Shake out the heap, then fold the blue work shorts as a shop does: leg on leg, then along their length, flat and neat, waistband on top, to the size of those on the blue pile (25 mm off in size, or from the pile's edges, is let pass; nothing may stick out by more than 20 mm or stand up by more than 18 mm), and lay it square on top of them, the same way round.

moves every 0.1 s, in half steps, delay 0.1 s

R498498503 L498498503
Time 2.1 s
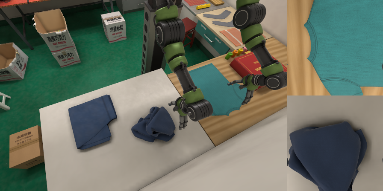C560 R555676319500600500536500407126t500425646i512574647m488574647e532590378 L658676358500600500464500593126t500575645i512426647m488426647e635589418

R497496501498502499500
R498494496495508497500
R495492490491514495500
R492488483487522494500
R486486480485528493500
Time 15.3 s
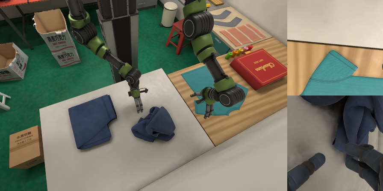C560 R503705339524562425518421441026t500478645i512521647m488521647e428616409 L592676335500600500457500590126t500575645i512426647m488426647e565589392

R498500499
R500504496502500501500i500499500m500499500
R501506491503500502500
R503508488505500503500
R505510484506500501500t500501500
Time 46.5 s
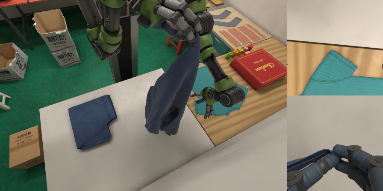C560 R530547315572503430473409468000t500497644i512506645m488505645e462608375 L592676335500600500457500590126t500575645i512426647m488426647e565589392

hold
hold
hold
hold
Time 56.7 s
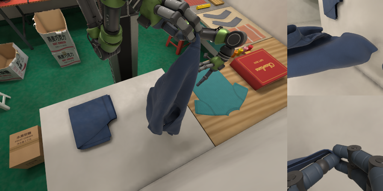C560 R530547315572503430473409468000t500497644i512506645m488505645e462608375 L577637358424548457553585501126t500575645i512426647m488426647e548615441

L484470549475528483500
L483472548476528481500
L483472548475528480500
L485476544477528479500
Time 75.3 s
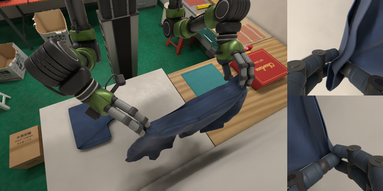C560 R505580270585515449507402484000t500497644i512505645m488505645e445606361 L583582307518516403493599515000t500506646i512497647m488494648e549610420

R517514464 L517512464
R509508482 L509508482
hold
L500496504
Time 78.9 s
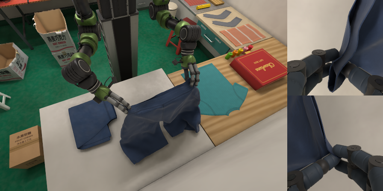C560 R488632308583527452514405471000t500497644i512505645m488505645e435616416 L566634345516531406486595529000t500506646i512496647m488494648e528614473

R470564573511500505500 L472562565511500505500
R468564572511500505500 L472562565510500506500
R468562572510500506500 L474564566510500506500
R469562570510500506500m500483490 L474564566510500506500
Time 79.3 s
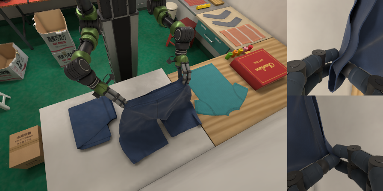C560 R483643320583532454517408465000t500498643i512506645m488501644e435614427 L561645356515537408483592535000t500506646i512496647m488494648e524611482

R471562571510500506500 L474564566511500505500
R474556562511500505500 L472562565511500505500
R482538541 L473560561511500505500
R492518521 L481544542
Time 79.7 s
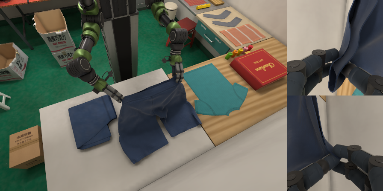C560 R478653331582537456519410460000t500498643i512506645m488501644e437611435 L556656366514543411480589540000t500506646i512496647m488494648e522607490

hold
L498506508502500501500
hold
hold
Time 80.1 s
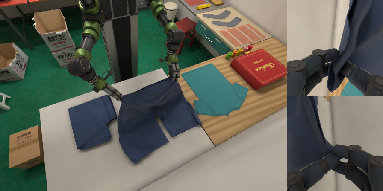C560 R477654333581538456520411459000t500498643i512506645m488501644e437611436 L554660371514545412479588542000t500506646i512496647m488494648e521606492

hold
hold
hold
L501500498
hold
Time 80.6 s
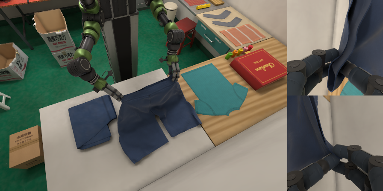C560 R477654333581538456520411459000t500498643i512506645m488501644e437611436 L554660371513546412479588543000t500506646i512496647m488494648e521606492

L503500499
hold
hold
hold
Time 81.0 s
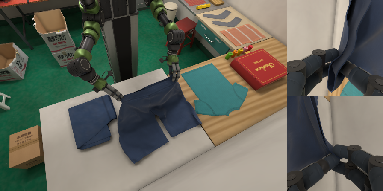C560 R477654333581538456520411459000t500498643i512506645m488501644e437611436 L555660370513546412479588543000t500506646i512496647m488494648e521606492

R500500500502502504500 L499498502502500501500
R500500500508504507500
R503498499512508512500 L500500500504500500500
R504498500517510515500 L502500501506500501500
R505498499521510520500 L502500501508500502500
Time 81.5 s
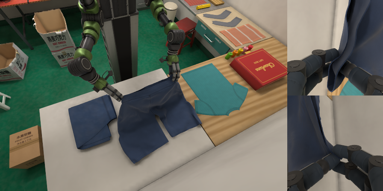C560 R477655333578544456523414455000t500498643i512506645m488501644e435611435 L555660370513547413479587544000t500506646i512496647m488494648e521607491

R505498499524512522500 L502500501510500503500
R507498497526512523500 L502500501510500503500
R508498498526514523500 L502500501510500503500
R508500498525514525500 L502500501509500505500
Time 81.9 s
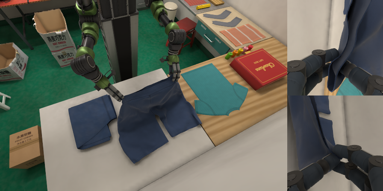C560 R478655332569559458529424442000t500498643i512506645m488501644e432613430 L555661371512552415477584548000t500506646i512496647m488494648e522608489

R506502501522514525500 L501502503509500505500
R504506509513516524500 L500506507507500504500
R501512517506518525500 L500508512506500501500
R502516524499520525500 L498512515506500501500
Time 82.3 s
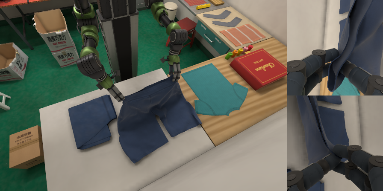C560 R479656333555573459534436431000t500499643i512506645m488501644e430614426 L555661371511556418475581552000t500506646i512496647m488494648e522608487

R501518526497520524500 L497512517506500501500
R499520528497518524500t500524484 L497516520505500503500
R498524529495516523500 L495520523505500503500
R492536540497512517500 L490532531505500503500
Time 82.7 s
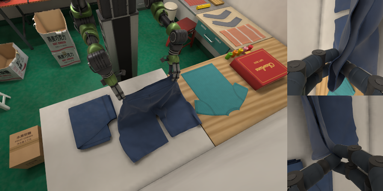C560 R479659337539579453535440428000t500499643i512506645m488501644e424613427 L555664374510559420474579555000t500506646i512496647m488494648e521608488

R485550552 L487546541506500501500
R478558559496504502500 L483556551506498501500
R476562563 L481558554506498501500
R476562563 L480560556506498501500
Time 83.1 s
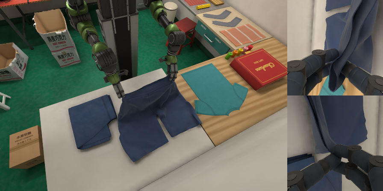C560 R476668344533580450535440428000t500499643i512506645m488501644e417610434 L553672380510561422473577557000t500506646i512496647m488494648e519606492

R479562562497500498500 L479560553506500501500
R478564559 L479562553508500502500
R478566559 L480560551508498502500
R476566558 L482560552508498502500
